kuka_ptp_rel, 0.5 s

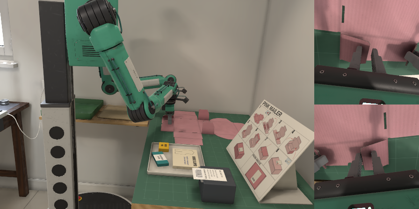R joints 25 -3 -61 81 20 -84 73, 452 151 49, 10 18 -98, -19 -96 -20, 22. L joints 3 16 -4 98 29 -97 -3, 479 278 48, 1 -22 -97, -19 -96 22, 22. Torso joints 793. Base. Camera 134 -1263 577, 16 94 -29, 99 -15 5

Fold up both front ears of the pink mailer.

R: PTP_REL {A1 -1.77, A2 0.19, A3 0.52, A4 -3.40, A5 0.27, A6 8.17, A7 -1.91}
R: GRIP(22.1)
L: PTP_REL {A1 -0.28, A2 -0.94, A3 1.07, A4 -5.05, A5 3.52, A6 3.58, A7 -2.96}
